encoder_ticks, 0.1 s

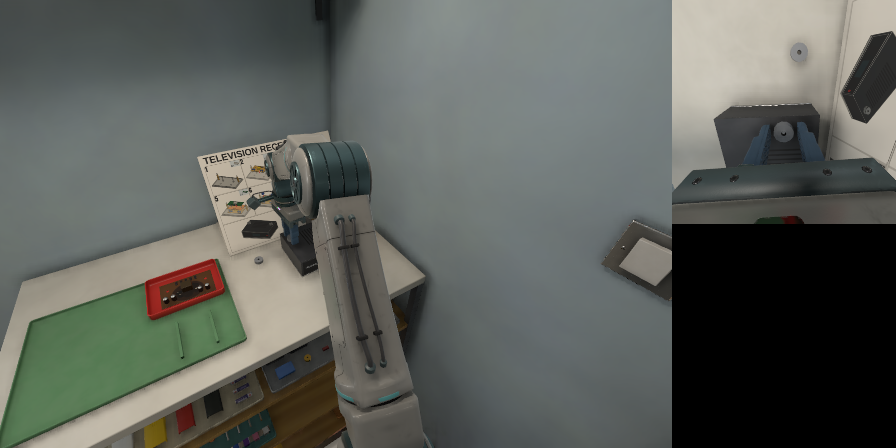R joints 15 39 7 79 -6 62 78, 645 -107 928, 1 -1 -100, 100 9 1, 34. Torso joints 459. Base. Camera -1 108 1484, 69 -39 -61, -49 -87 0
2217,2489,2132,2952,1984,2750,2941,34,459,0,0,2048

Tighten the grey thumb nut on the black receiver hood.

2266,2498,2211,2947,1928,2762,2626,34,459,0,0,2048
